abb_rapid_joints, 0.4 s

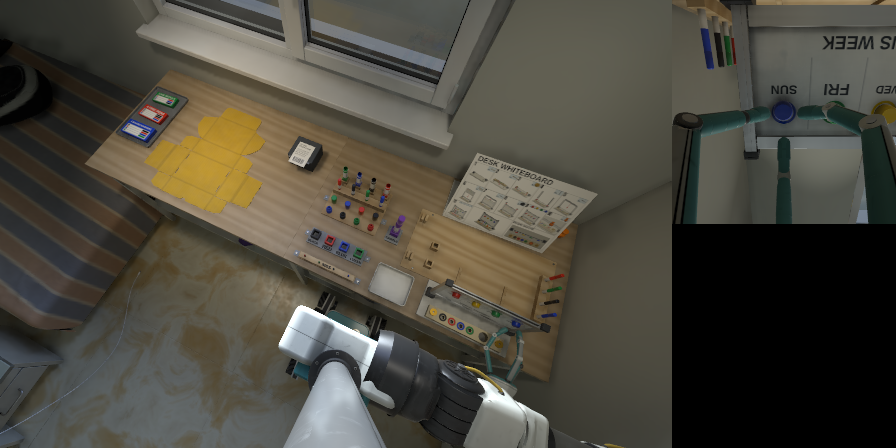R joints 21 86 -117 98 -88 -97 108, 282 -490 165, 100 -3 1, 2 87 50, 36, tips 0 -24 199, 21 12 199, -21 12 199. Torso joints 422. Base. Camera 30 12 1176, 33 16 -93, 42 -91 -1
MoveAbsJ [21.2,85.6,-116.8,97.9,-87.8,-97.1,108.0], vmax, fine, tool0;
g_MoveTo 35.7;
Set_thumb [0.0,-24.5,199.0];
Set_index [21.0,12.0,199.4];
Set_middle [-20.9,12.0,199.1];
Set_torso [422.5];
Set_base [0.0,0.0,0.0];

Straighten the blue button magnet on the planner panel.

MoveAbsJ [22.6,84.9,-115.1,96.7,-87.0,-93.9,108.5], vmax, fine, tool0;
g_MoveTo 35.6;
Set_thumb [0.0,-24.3,199.0];
Set_index [20.5,11.7,199.3];
Set_middle [-20.5,11.9,199.1];
Set_base [0.0,0.1,0.0];
